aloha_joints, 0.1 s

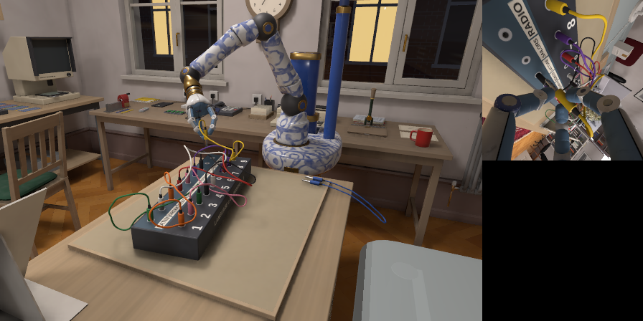R joints 38 23 -16 106 61 72 -123, 481 -216 179, 58 50 -64, 51 39 76, 16, tips 0 -20 147, 13 6 146, -11 5 146. Torso joints 507. Base. Camera 1405 236 478, -88 -31 -36, -33 94 1
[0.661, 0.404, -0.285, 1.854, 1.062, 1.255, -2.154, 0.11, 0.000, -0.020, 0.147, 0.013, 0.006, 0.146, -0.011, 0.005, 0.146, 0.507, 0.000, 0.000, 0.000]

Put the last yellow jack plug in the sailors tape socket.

[0.671, 0.450, -0.268, 1.896, 1.098, 1.205, -2.263, 0.00, 0.000, -0.021, 0.146, 0.004, 0.005, 0.142, -0.002, 0.005, 0.142, 0.507, 0.000, 0.000, 0.000]
